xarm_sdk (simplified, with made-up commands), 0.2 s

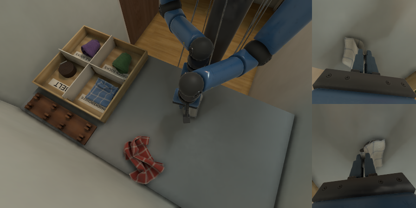R 300 6 91, 8 2 -100, -24 97 1, 11. L 402 26 89, -8 -1 -100, 23 -97 -1, 10. Base. Camera 664 68 731, -30 -22 -93, -50 86 -4
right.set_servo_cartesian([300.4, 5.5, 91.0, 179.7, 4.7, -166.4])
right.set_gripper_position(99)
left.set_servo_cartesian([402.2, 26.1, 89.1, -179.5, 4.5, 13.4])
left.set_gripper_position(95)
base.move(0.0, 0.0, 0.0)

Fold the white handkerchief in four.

right.set_servo_cartesian([300.6, 5.6, 107.8, 179.7, 4.6, -166.4])
right.set_gripper_position(50)
left.set_servo_cartesian([402.4, 26.1, 105.8, -179.6, 4.5, 13.4])
left.set_gripper_position(53)
base.move(0.0, 0.1, 0.0)
